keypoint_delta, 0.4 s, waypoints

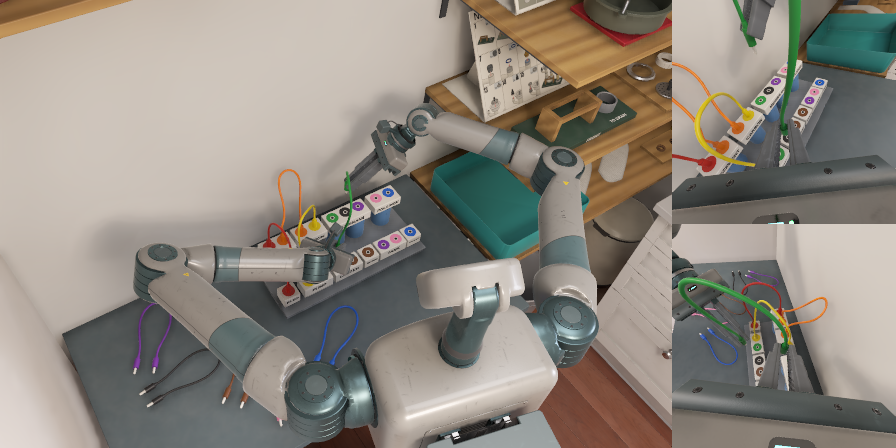R 83 1246 1131, -64 75 -14, -21 0 98, 13. L 52 1356 1004, 24 67 70, 93 6 -37, 13. Base. Camera 1559, 3 78 62, 100 -3 0

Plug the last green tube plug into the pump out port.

R460597556522501472516501442 L507560503407500522429503492 B500500500
